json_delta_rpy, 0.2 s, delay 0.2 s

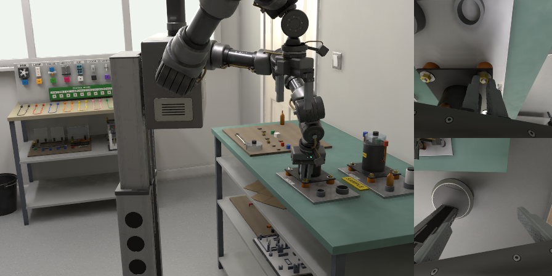R 389 -302 392, 0 0 -100, 50 -87 0, 110. L 485 19 50, -1 35 -94, -100 -3 0, 13. Base. Camera 200 -1598 666, -4 96 -28, 100 3 -3

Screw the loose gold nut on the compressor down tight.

{"left": {"position": {"x": 0.9, "y": -0.2, "z": 0.0}, "rotation": {"roll": -0.4, "pitch": 0.2, "yaw": -23.0}, "grip": 0.09}}
